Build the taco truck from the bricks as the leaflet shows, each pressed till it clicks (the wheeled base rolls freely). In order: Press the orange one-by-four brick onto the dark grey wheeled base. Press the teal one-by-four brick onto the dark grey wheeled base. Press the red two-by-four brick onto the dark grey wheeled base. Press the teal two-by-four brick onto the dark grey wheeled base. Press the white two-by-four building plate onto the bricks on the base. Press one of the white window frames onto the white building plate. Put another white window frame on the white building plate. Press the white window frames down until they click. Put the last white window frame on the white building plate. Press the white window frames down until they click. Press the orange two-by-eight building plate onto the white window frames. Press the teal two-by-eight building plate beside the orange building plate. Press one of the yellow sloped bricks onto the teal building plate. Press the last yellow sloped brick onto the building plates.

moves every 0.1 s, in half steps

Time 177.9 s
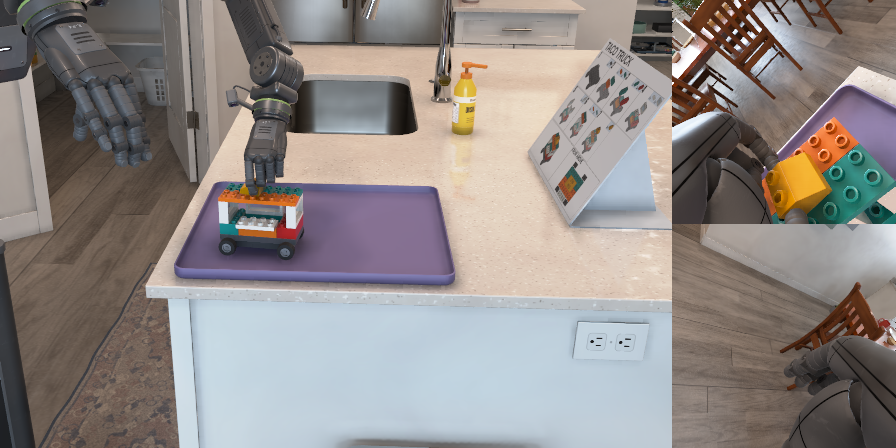C524 R444565442500600500577500436081t513490603i518589604m503590605r489590602l476588586e355504434 L469624562501600502515498599016t515481591i515442591m505462553r491464547l481465543e444539638

hold
hold
hold
hold
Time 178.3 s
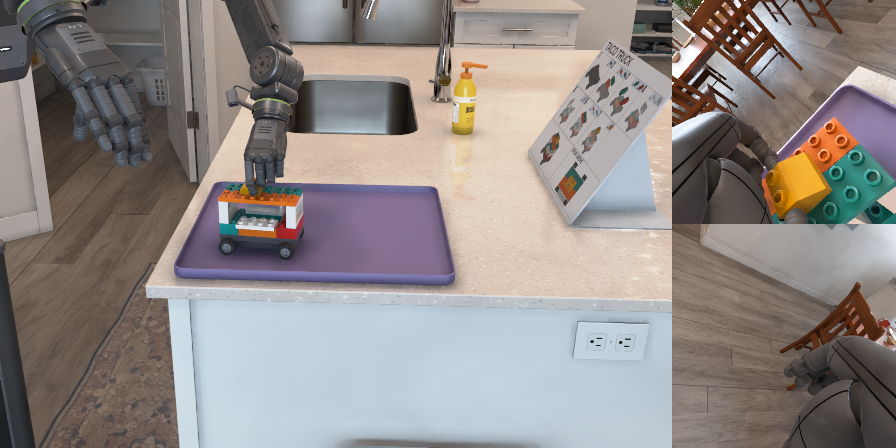C524 R444565442500600500577500436081t513490603i518589604m503590605r489590602l476588586e355504434 L469624562501600502515498599016t515481591i515442591m505462553r491464547l481465543e444539638

L498504500t501482492i503519491
L498498500t500493498i501507498
Lt500501500i500500501
L498498500t500502500i500499500
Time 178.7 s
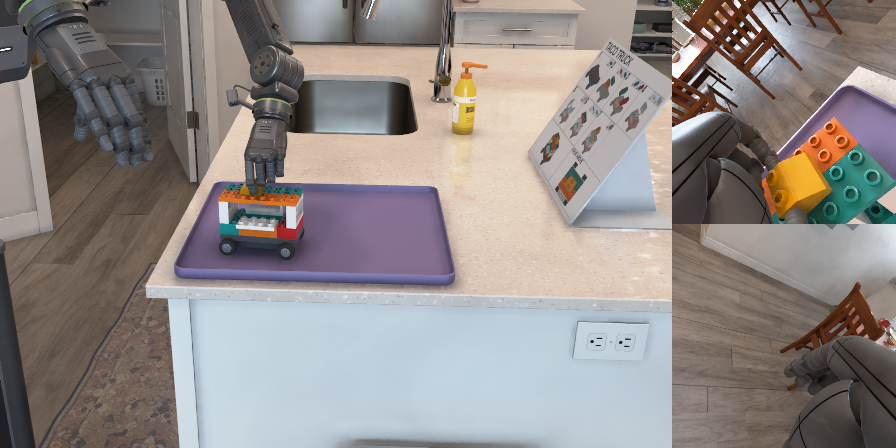C524 R445565442500600500577500436081t513490603i518589604m503590605r489590602l476588586e355504434 L469624562501600502515498599017t515482591i515441592m505462553r491464547l481465543e444539638

Lt500503500i500498500
L496494501t500503500i500498500
L496474501t500503500i500497500
L496454499t499496500i499503500m500501510r501502508l501502507
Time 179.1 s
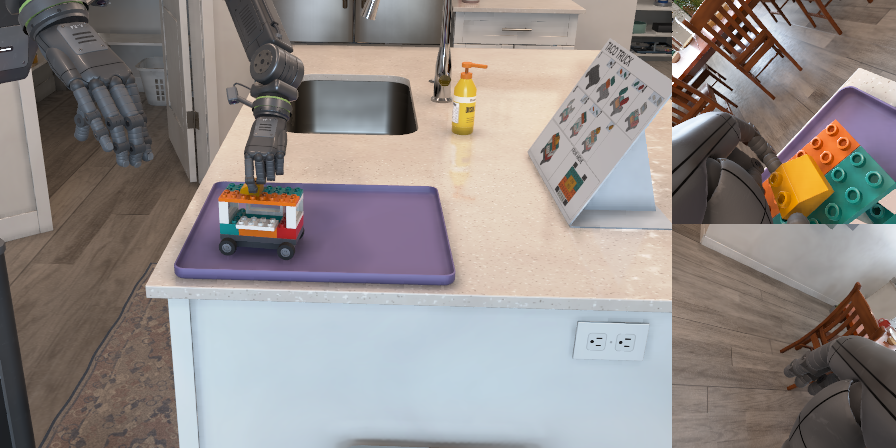C524 R445565442500600500577500436081t513490603i518589604m503590605r489590602l476588586e355504434 L469622562501600502515498599022t515485591i515438592m505463553r491464547l481465543e443539638

L496454499498500500500t499494500i500505500
L492466499496500501500t499495500i500505500
Lt500496500i501505500r500500503
Li500505500
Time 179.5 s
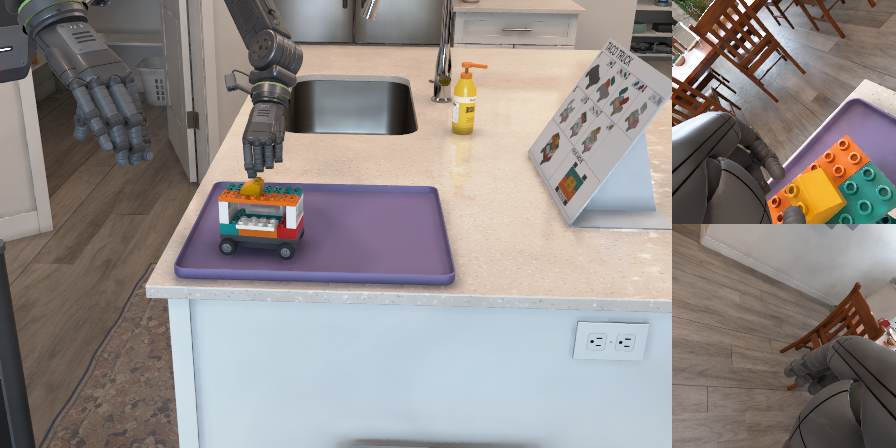C524 R444565442500600500577500436081t513490603i518589604m503590605r489590602l476588586e355504434 L468617562501600500515500599012t514479591i515445592m505464563r492466555l482467550e441538640

Li500505500
Lt500497500i500505500
Lt500497500i500505500
Lt500496500
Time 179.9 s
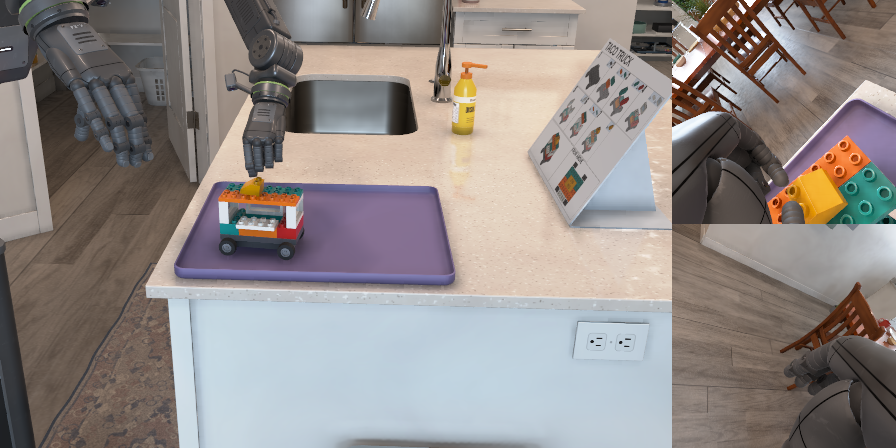C524 R445565442500600500577500436081t513490603i518589604m503590605r489590602l476588586e355504434 L468617562500600500515500599006t514476591i515451592m505464563r492466556l482467550e441538640

Lt500496500i500502500
Lt500496500i500501500
hold
Lt500496500
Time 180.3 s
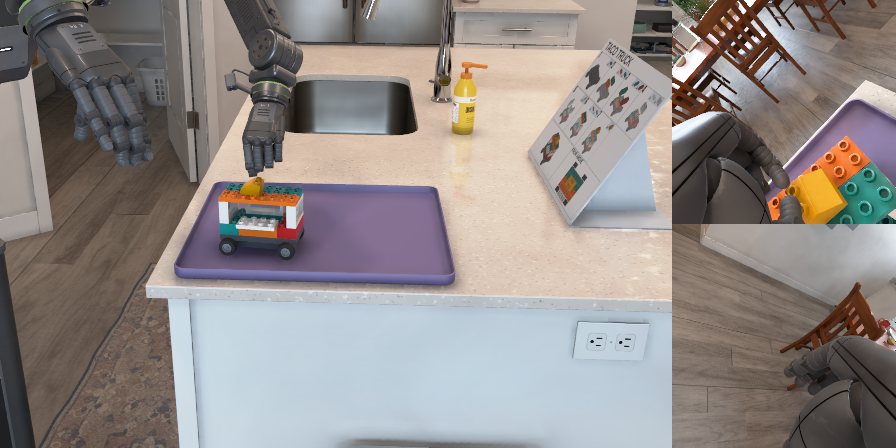C524 R445565442500600500577500436081t513490603i518589604m503590605r489590602l476588586e355504434 L468617562500600500515500599001t514472591i515452592m505464563r492466556l482467550e441538640

L498500498t501498498i501504498m500500499
L496506499t500499500i500501500
L496512499t500497498i500503498
L496516501t500499501i500498501
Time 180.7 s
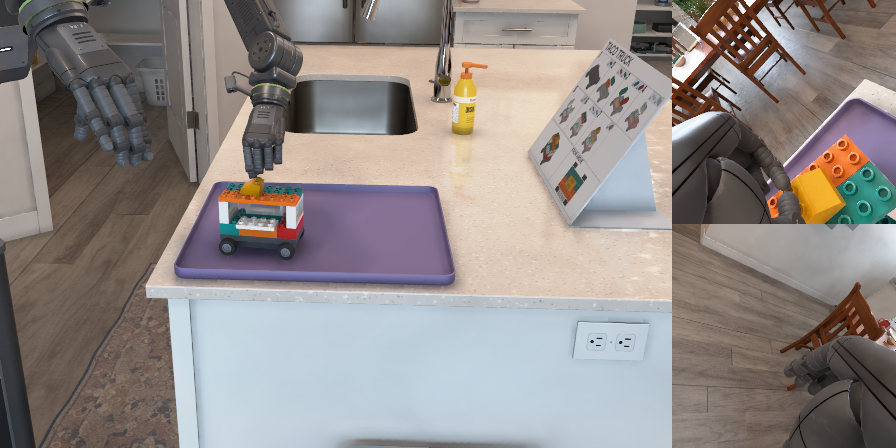C524 R445565442500600500577500436081t513490603i518589604m503590605r489590602l476588586e355504434 L468618561500600500515500599000t515469590i516454591m505464562r492466556l482467550e441538640

L498516500t500499500m500500501
L498514500
L496514501
L496516501i499499501
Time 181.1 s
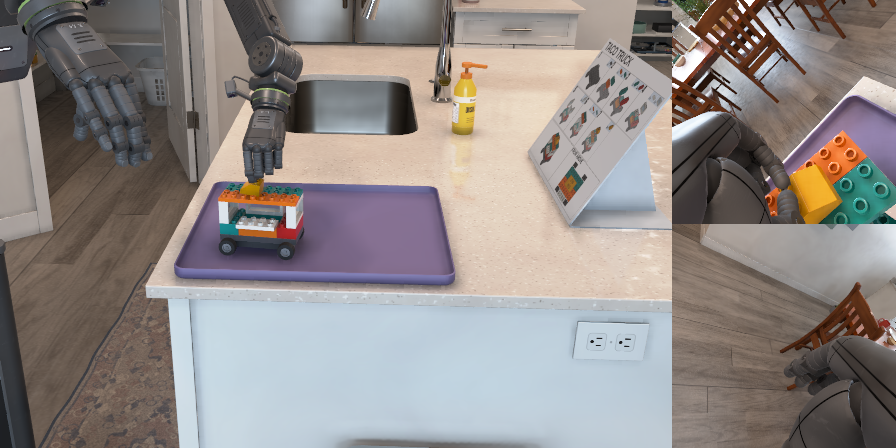C524 R444565442500600500577500436081t513490603i518589604m503590605r489590602l476588586e355504434 L468620561501600500515500599000t515468590i516453591m505464563r492466556l482467550e442538639

L496518501
L498522502t500501501
L500524502t501497499i500502500m500500499r500500499l500500499
L500522502t501493498i501505498m500500497r500500497l500500498
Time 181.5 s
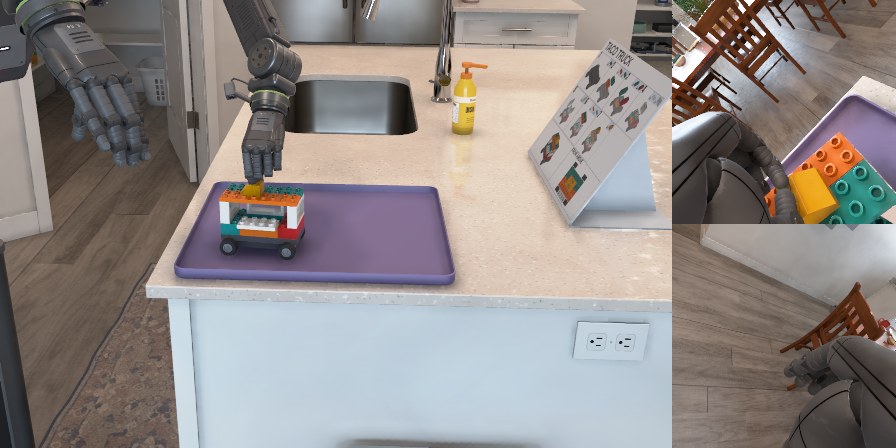C524 R444565442500600500577500436081t513490603i518589604m503590605r489590602l476588586e355504434 L468621561501600500515500599000t515467587i516454588m506464562r492466555l482467550e443538639

Lt502489496i502509497
L499508506t502490496i502509497m500500497l501500498
L499496506m500500497r500500498l501500498
L499486506r500500498
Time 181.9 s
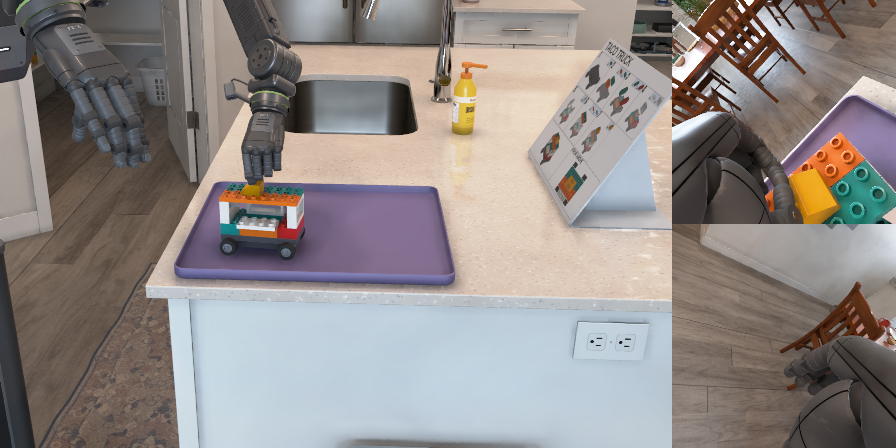C524 R444566442500600500577500436081t513490603i518589604m503590605r489590602l476588586e355504434 L468621561500600500515500599000t515464588i516455588m506463558r492466552l483467547e443539639

L499478506t501493497i501508498m500500497r500500498l500500498
Lt500504502i499497503m500501503r499499503l500500503
L496484501t500504502m500500505
L496490499500500500500i498496503
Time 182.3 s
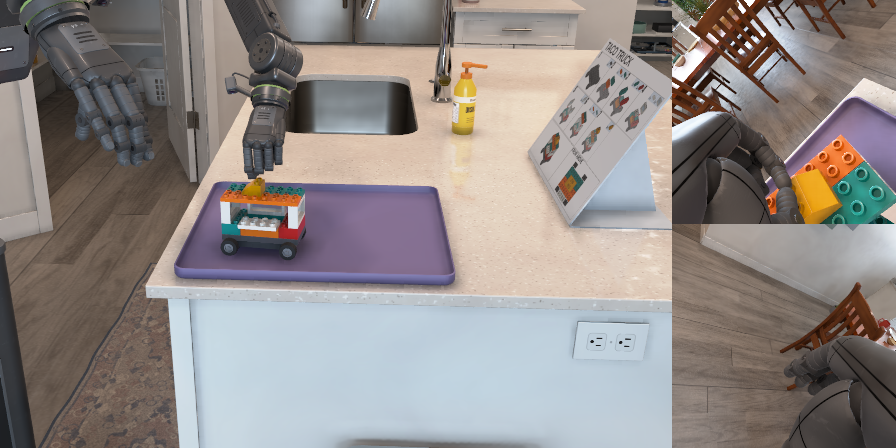C524 R445565443500600500577500436081t513490603i518589604m503590605r489590602l476588586e355504434 L468618562500600500515500599000t515467590i516454591m506464561r491466554l482467549e441538640

Li499498501r500500502
hold
L498500500
hold
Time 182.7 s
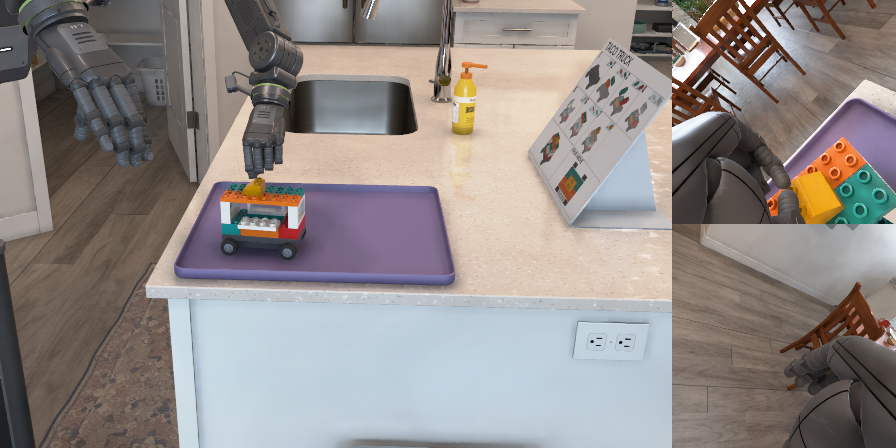C524 R445565442500600500577500436081t513490603i518589604m503590605r489590602l476588586e355504434 L468618562500600500515500599000t515468590i516452592m506463562r492466555l482467550e441538640

hold
hold
hold
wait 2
L498492498
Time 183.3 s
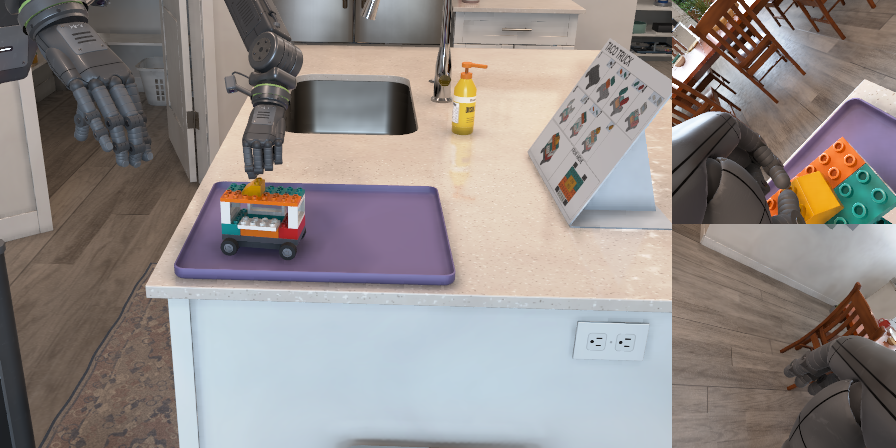C524 R445565442500600500577500436081t513490603i518589604m503590605r489590602l476588586e355504434 L468618562500600500515500599000t515468590i516452592m506463562r492466555l482467550e441538640

L496484501500498500500
Re502500500 L496468503498490500500e480500515
L495460507496480501500
Re502502500 L495464507e474490518
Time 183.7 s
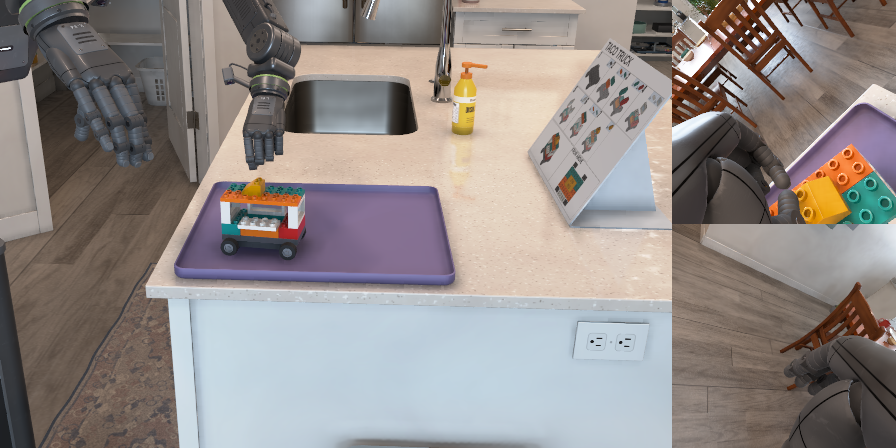C524 R445565442500600500577500436081t513490603i518589604m503590605r489590602l476588586e355504434 L468613562500600499509501600000t515468590i516452592m506463562r492466555l482467550e439537642

L495478505498488500500e489484508
Re504498501 Le504478497
Re502500502 Le511476492
Le512476488
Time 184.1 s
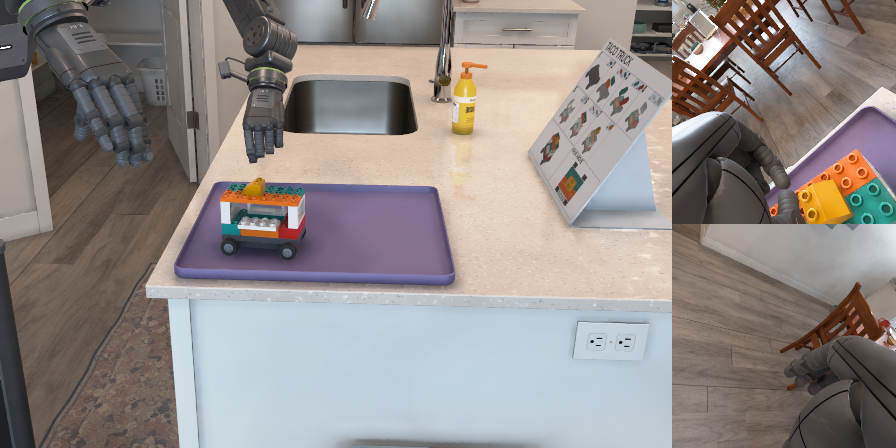C524 R445566442500600500577500436081t513490603i518589604m503590605r489590602l476588586e355504434 L468612563500600499505501600000t515468590i516452592m506463562r492466555l482467550e437534643

Le513476490
Le512476488
Le514474488
Lt500501500i500499500e512478488
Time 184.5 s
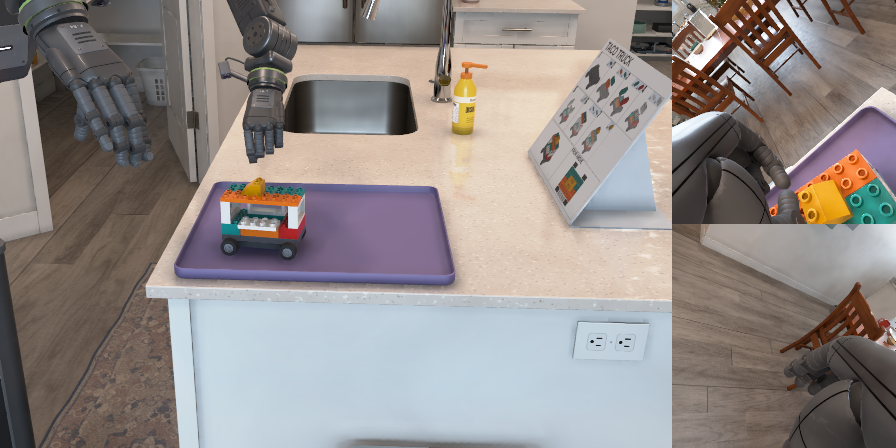C524 R444565442500600500577500436081t513490603i518589604m503590605r489590602l476588586e355504434 L468612563500600499505501600000t515468590i516452592m506463562r492466555l482467550e439530641

L495494509498486498500t500507500i499494500
L493490521494468499500t499512500i498488499
L490498538490448500500t499517500i498484499e471442510
L486514555488432498500t499512500
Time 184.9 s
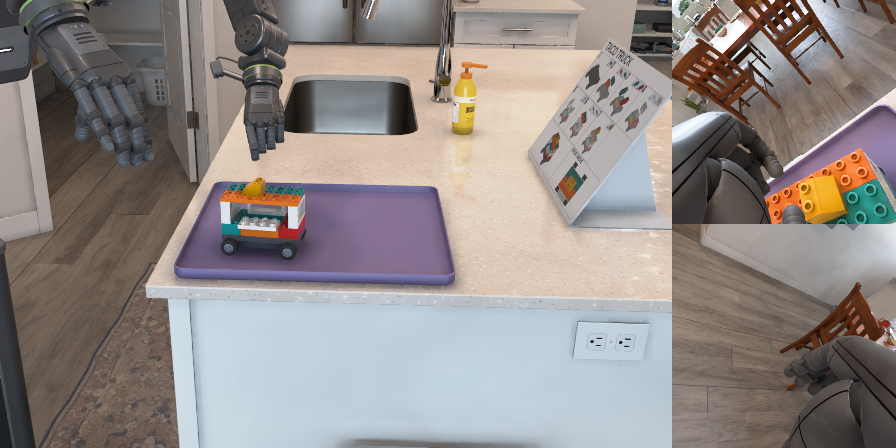C524 R445565442500600500577500436081t513490603i518589604m503590605r489590602l476588586e355504435 L467611566501600495487505599018t514482590i514439591m506463562r492466555l482467550e437524642

L482536566487424496500t499508500i499493500
L483554571487420494500
L483572573487418494500
L485586575489416492500
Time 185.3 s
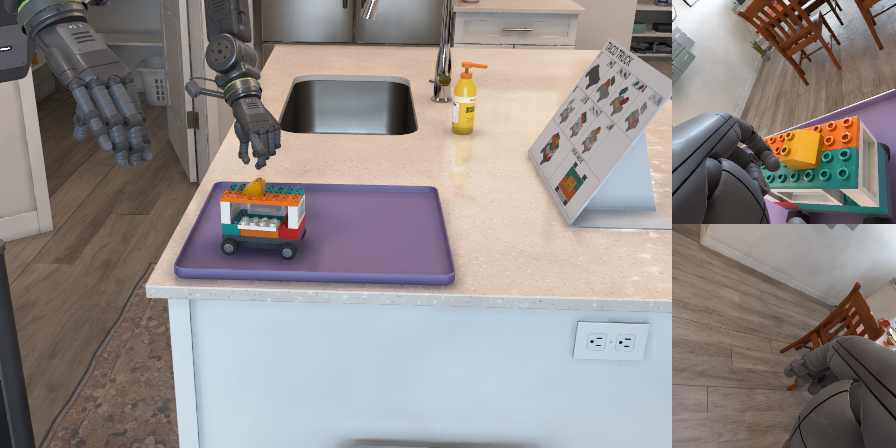C524 R444565442500600500577500436081t513490603i518589604m503590605r489590602l476588586e355504435 L465620576506599489447513584025t513487590i513435591m506463562r492466555l482467550e439516638

L485592571490420489500
L483592563494428489500
L485586547497440490500
L489576532499452492500
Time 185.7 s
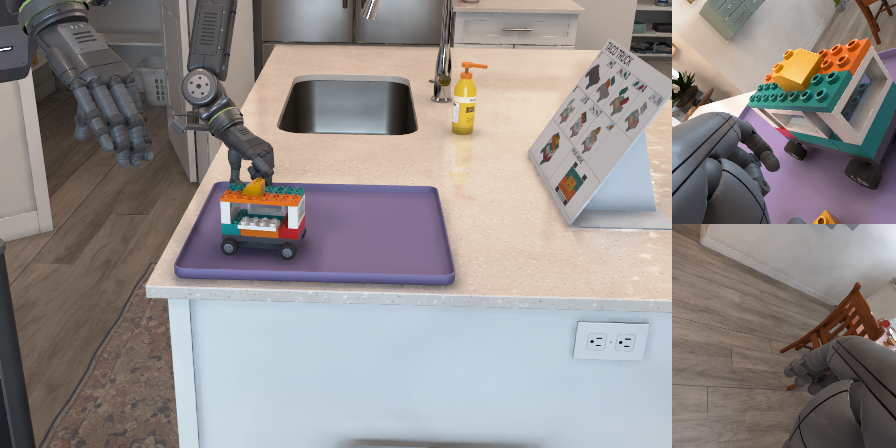C524 R445565443500600500577500436081t513490603i518589604m503590605r489590602l476588586e355504435 L463634585515598488421519558025t513487590i513435591m506463562r492466555l482467550e443528638

L492554515499466494500
L495532507
hold
hold
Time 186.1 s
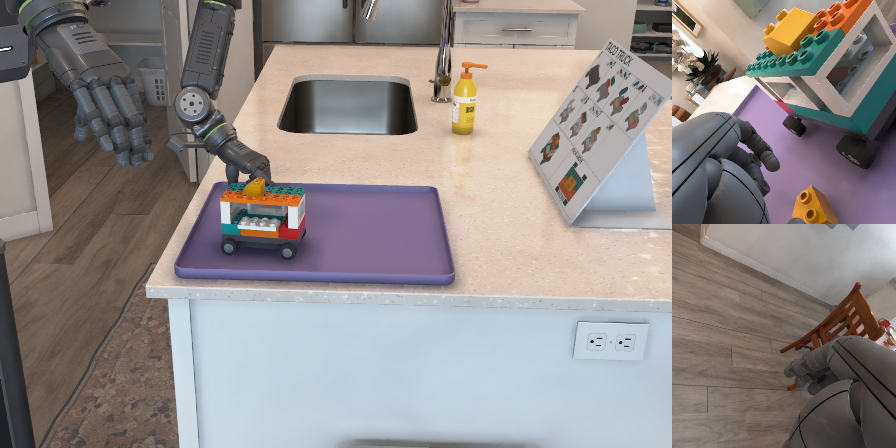C524 R445565442500600500577500436081t513490603i518589604m503590605r489590602l476588586e355504434 L463640587518598490415521548025t513487590i513435591m506463562r492466555l482467550e444536638

hold
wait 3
L498496498
L500496498
hold
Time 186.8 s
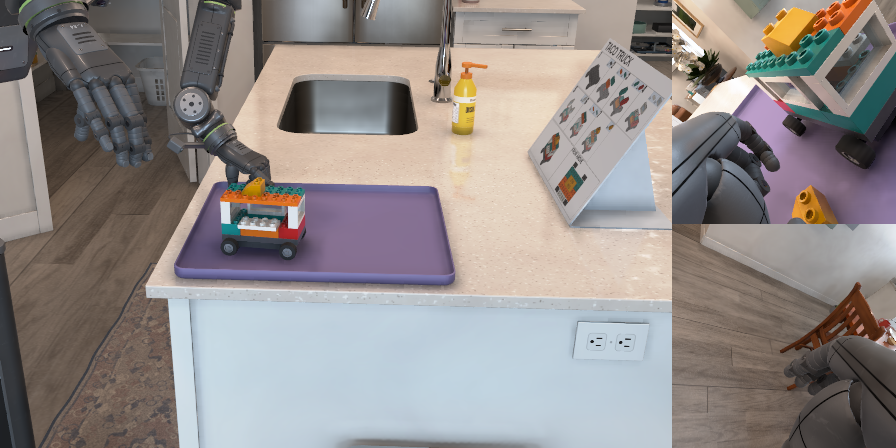C524 R445565442500600500577500436081t513490603i518589604m503590605r489590602l476588586e355504435 L463640587518598490415521548025t513487590i513435591m506463562r492466555l482467550e444537638

hold
hold
L494512501
L492524501500498500500
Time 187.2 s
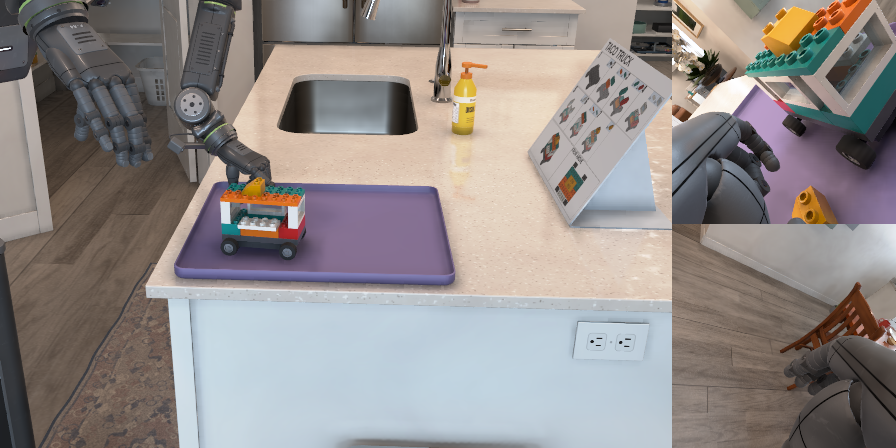C524 R445565442500600500577500436081t513490603i518589604m503590605r489590602l476588586e355504435 L463641587518598490415521548025t513487590i513435591m506463562r492466555l482467550e444537638

L492532501
L494530501
L496526501500500500500
L498518500
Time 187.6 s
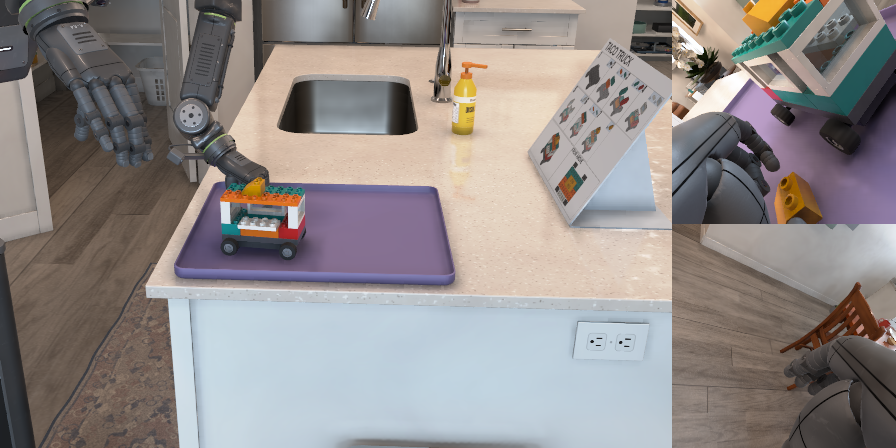C524 R445565442500600500577500436081t513490603i518589604m503590605r489590602l476588586e355504435 L463645587518598490414521547025t513487590i513435591m506463562r492466555l482467550e444542638

L498512500
hold
hold
Lt500498500i500503500
Lt500495500i500505500
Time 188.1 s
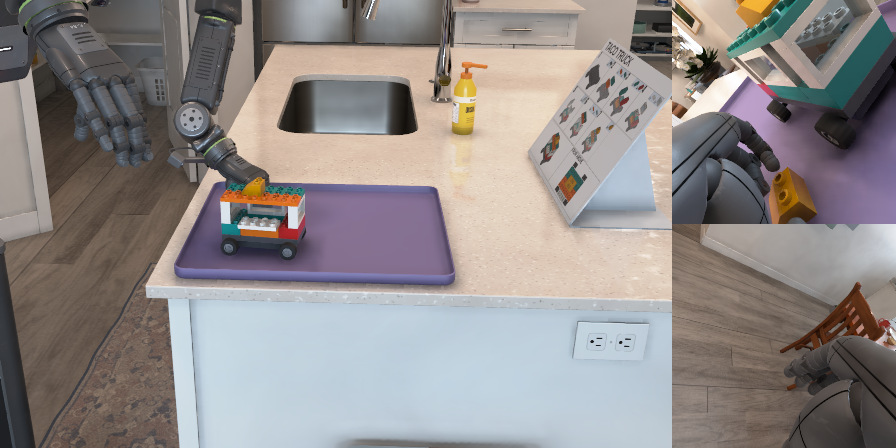C524 R445565442500600500577500436081t513490603i518589604m503590605r489590602l476588586e355504435 L463647587518598490414521548025t513487590i513435591m506463562r492466555l482467550e444543637

hold
Li500505500
Li501505500
Li500503500
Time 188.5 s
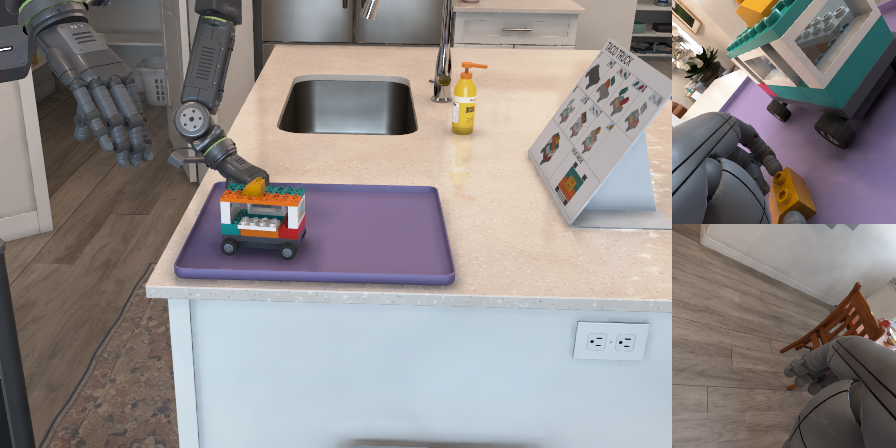C524 R445565442500600500577500436081t513490603i518589604m503590605r489590602l476588586e355504435 L463647587518598490414521548018t513483591i514441592m506463562r492466555l482467550e444543637

Lt500501499
Lt500497499i500503498m500500498r500500498l500500498
Lt501495499i501506498m500500497
Li501505498r500500498
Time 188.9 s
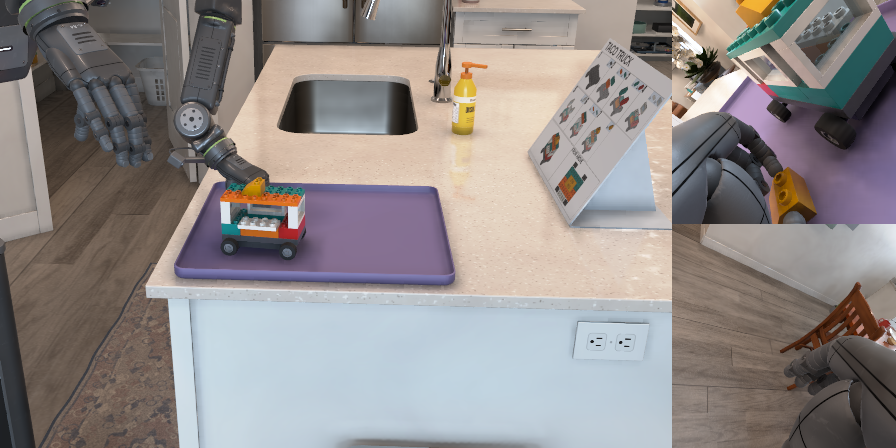C524 R445565442500600500577500436081t513490603i518589604m503590605r489590602l476588586e355504435 L463647587518598490414521548017t513483590i514442591m506463561r492466554l482467549e444543637

Lt501493498i501507498m500500497r500500498l501500498
Li501508498m500500497r500500498
Lr500500498l500500498
Lm500500497r500500498l500500498
hold
L498498500m500500498r500500498l500500498
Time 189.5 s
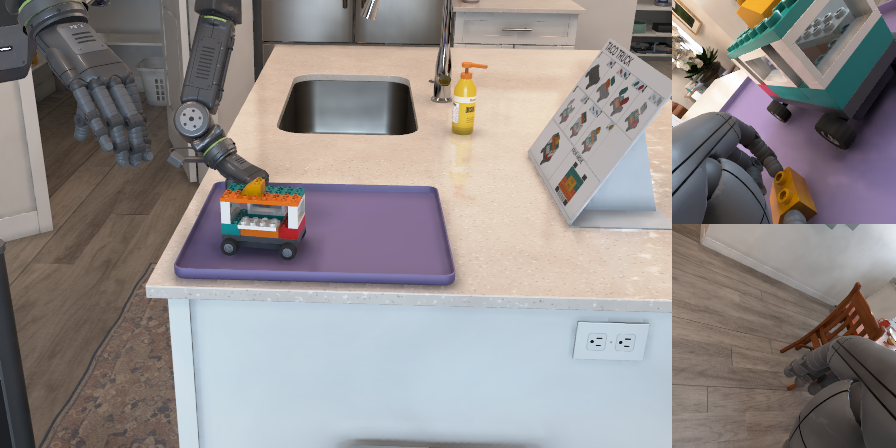C524 R444565442500600500577500436081t513490603i518589604m503590605r489590602l476588586e355504435 L463647587518598490414521548017t513482591i514442592m506463555r492466551l482467546e444543637

L498494500m500500498r500500498
L498486500500502500500
L499464496500512500500
L502440488500526500500m500499499r500499499l500499499
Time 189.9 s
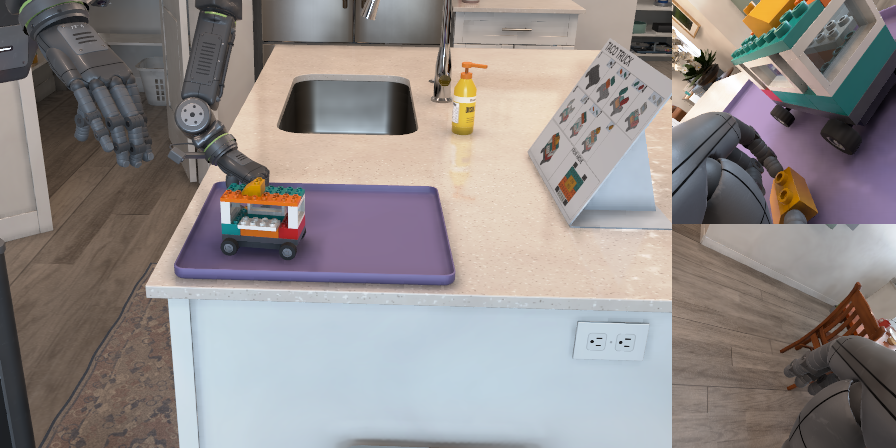C524 R445565442500600500577500436081t513490603i518589604m503590605r489590602l476588586e355504435 L463645587518598490415521549017t514482591i514442592m506463554r492466549l482467544e444541638

L508414474500544500500
L516392461500558500500
L522380446498568500500
L525374436498576500500r500499499l500499499
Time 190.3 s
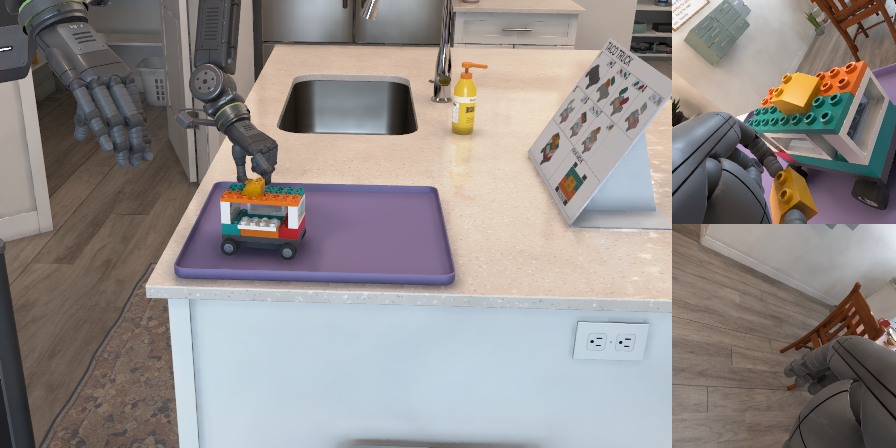C524 R445565442500600500577500436081t513490603i518589604m503590605r489590602l476588586e355504435 L466627580514598484435521573017t514482591i514442592m506462553r492465548l482466543e443525638

L526384431500578500500
L529396437502576498500e498426476
L533418438504576497500
L535444436504580497500
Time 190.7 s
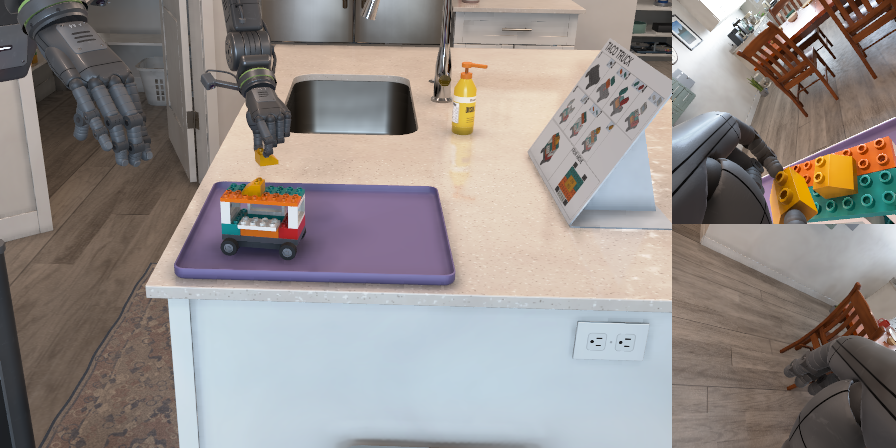C524 R444565443500600500577500436081t513490603i518589604m503590605r489590602l476588586e355504435 L471611570508598480470522593017t514482591i514442592m506462553r492464547l481465543e441512635

L526482433504580501500
L515522441503572504500
L508550458501558504500
L501562478498540502500
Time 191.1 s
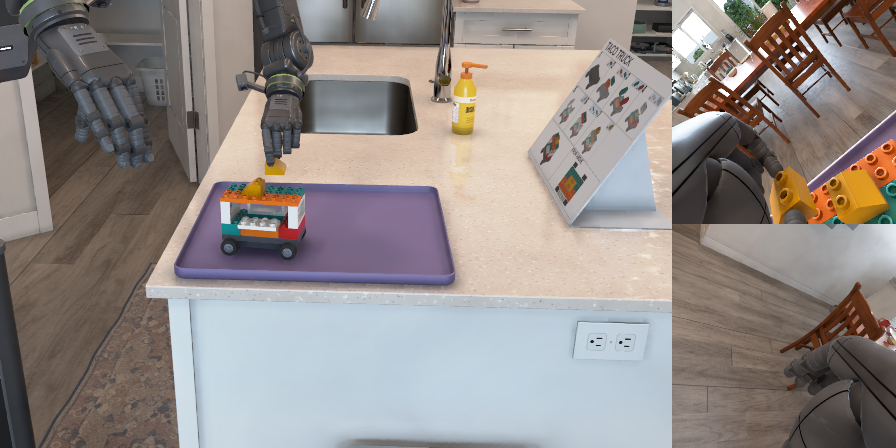C524 R445566442500600500577500436081t513490603i518589604m503590605r489590602l476588586e355504435 L474613561499598480504520598017t514482591i514442592m506462553r492464547l481465543e454510620

L499552492498524500500
L496532499
L496514501500506498500
L496504499
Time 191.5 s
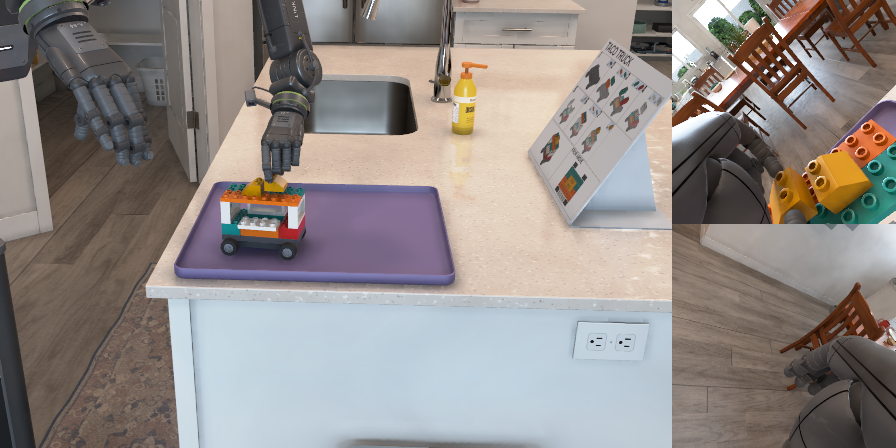C524 R444565443500600500577500436081t513490603i518589604m503590605r489590602l476588586e355504434 L474620560497598480514521597017t514482591i514442592m506462553r492464547l481465543e458517618

hold
hold
hold
L492498503
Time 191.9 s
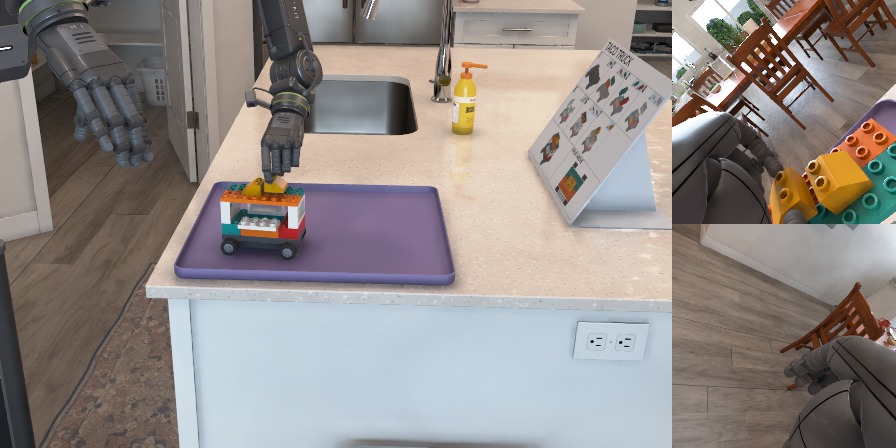C524 R445566442500600500577500436081t513490603i518589604m503590605r489590602l476588586e355504434 L475620560497598480515520597017t514482591i514442592m506462553r492464547l481465543e458517617

L486498504500500502500
L486502504
L490504502
L494506501
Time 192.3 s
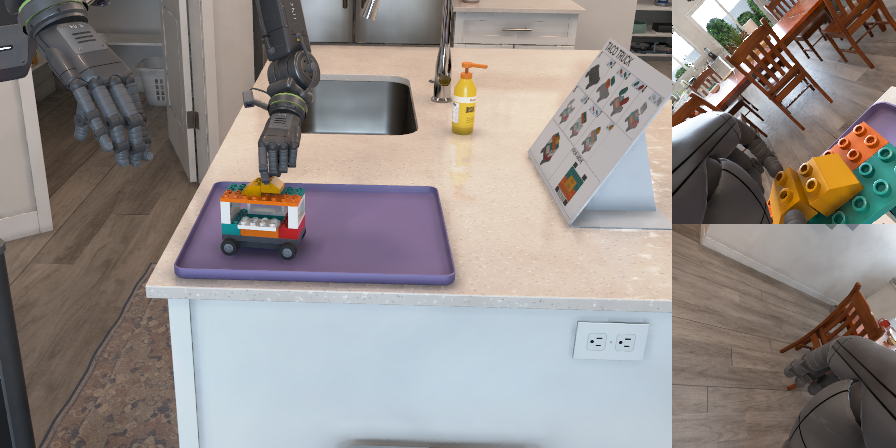C524 R444565442500600500577500436081t513490603i518589604m503590605r489590602l476588586e355504434 L473620561496598480515520597017t514482591i514442592m506462553r492464547l481465543e458517618

hold
L498504500
L496504501
L496504501
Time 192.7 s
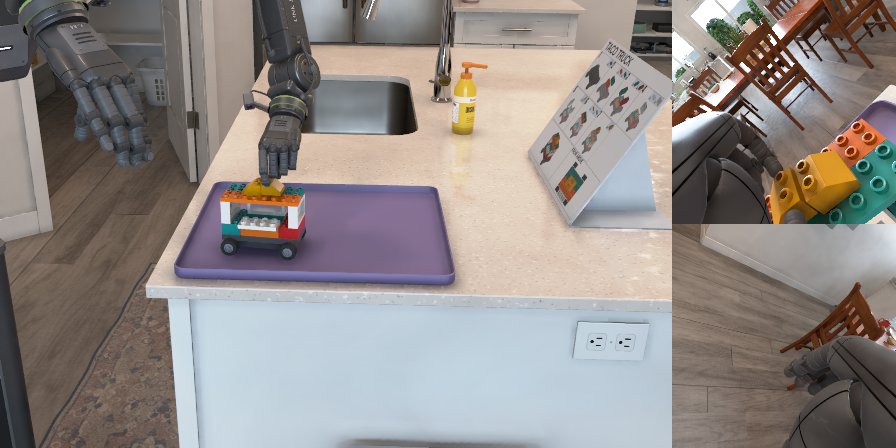C524 R445565442500600500577500436081t513490603i518589604m503590605r489590602l476588586e355504434 L473622561496598480515520597017t514482591i514442592m506462553r492464547l481465543e458518618

hold
L498502500
L498502500
hold
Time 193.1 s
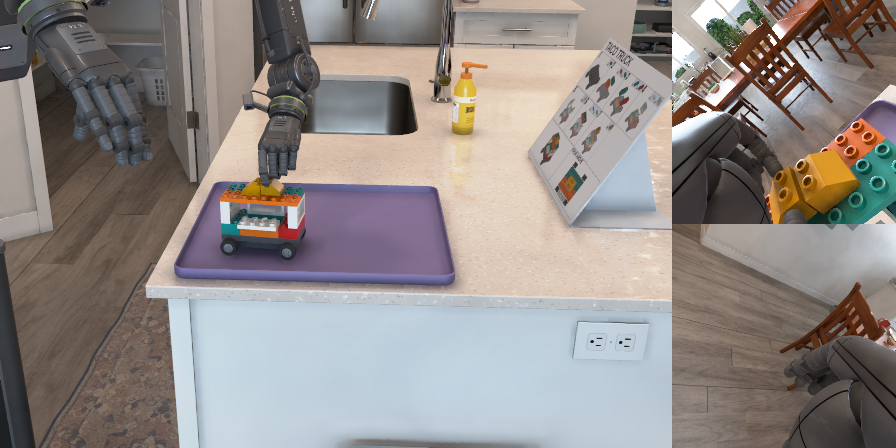C524 R444565442500600500577500436081t513490603i518589604m503590605r489590602l476588586e355504434 L473622561496598480515520597017t514482591i514441592m506462553r492464547l481465543e458519618

hold
hold
hold
L498496500
L498492500
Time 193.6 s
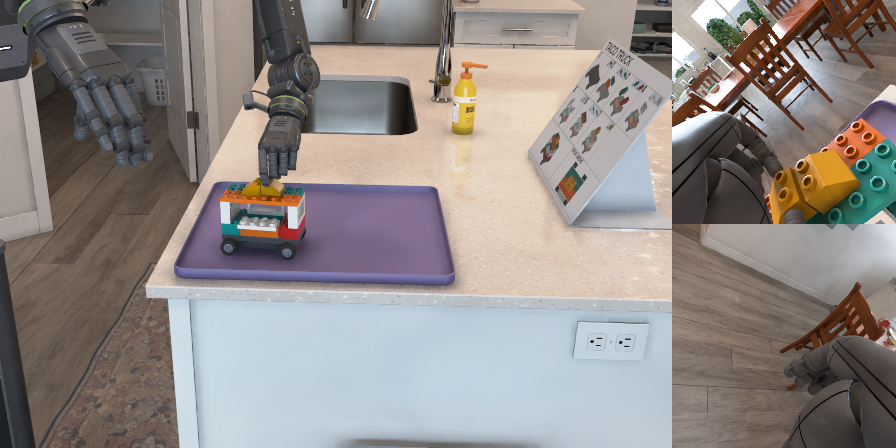C524 R444565442500600500577500436081t513490603i518589604m503590605r489590602l476588586e355504435 L473622561496598480515520597017t514482591i514441592m506462553r492464547l481465543e458519618

L496492501502498498500
hold
L494498501
L494500499
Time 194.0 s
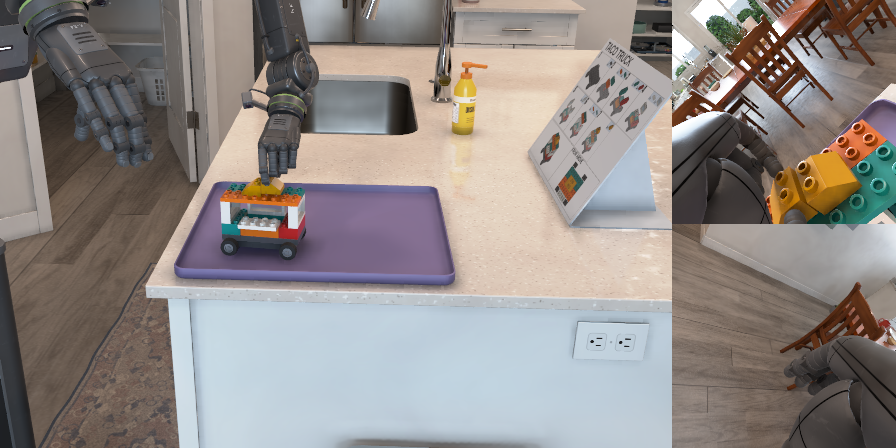C524 R445565442500600500577500436081t513490603i518589604m503590605r489590602l476588586e355504434 L473621561497598481514520597017t514482591i514442592m506462553r492464547l481465543e458518618

L496502501
L496504501
L498504500
hold
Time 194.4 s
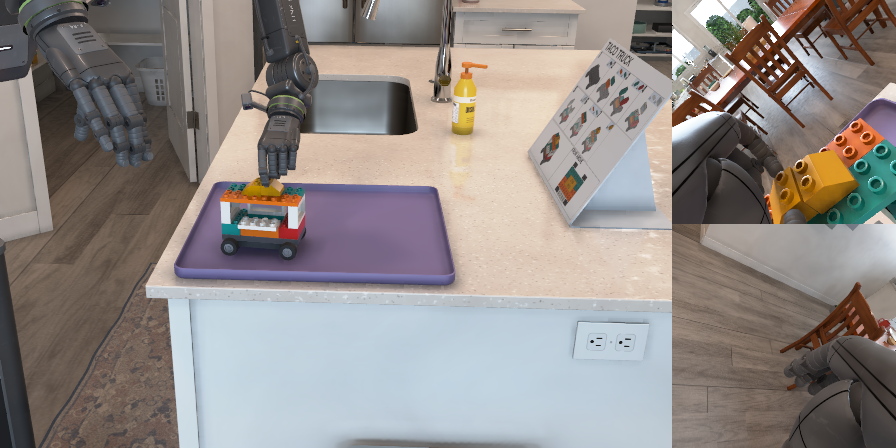C524 R445565442500600500577500436081t513490603i518589604m503590605r489590602l476588586e355504434 L473622561497598481514520597017t514482591i514441592m506462553r492464547l481465543e458518619

L496504501
hold
hold
hold
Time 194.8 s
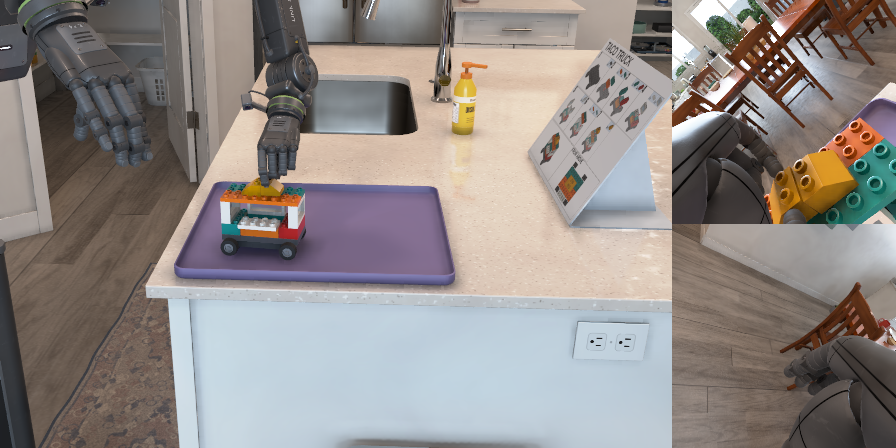C524 R444565442500600500577500436081t513490603i518589604m503590605r489590602l476588586e355504435 L473622561497598481514520597017t514482591i514441592m506462553r492464547l481465543e458519619

hold
L498506500t500488496i502514495m500500501l501501501
L496510501t501480492i504520490r500500501
L496514501t502477490i505523487r499500500
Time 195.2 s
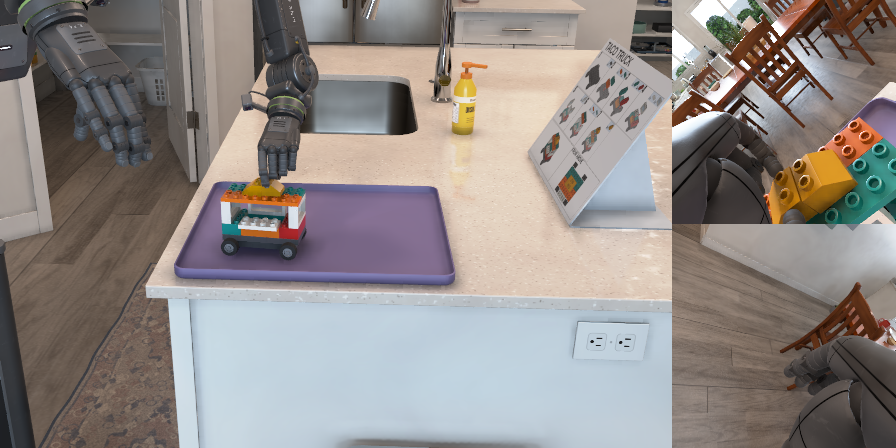C524 R444565442500600500577500436081t513490603i518589604m503590605r489590602l476588586e355504435 L473622561497598481514520597017t514482591i514441592m506462554r492465548l482466543e458519619

L496518501t502476489
L498518500m500500499r500499499l500499499
L498520500
L498520500
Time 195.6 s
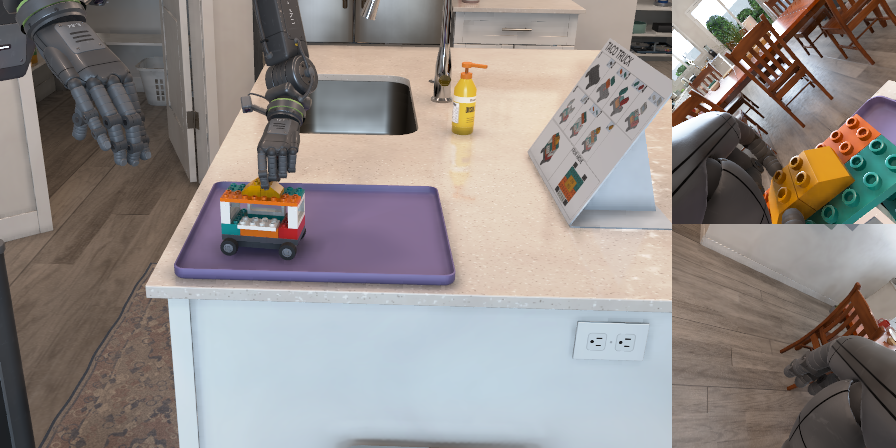C524 R444565443500600500577500436081t513490603i518589604m503590605r489590602l476588586e355504435 L473623561497598480514520597017t513481590i514441592m506462553r492464547l482465543e458520619

Lt503477491
L498518498
hold
hold
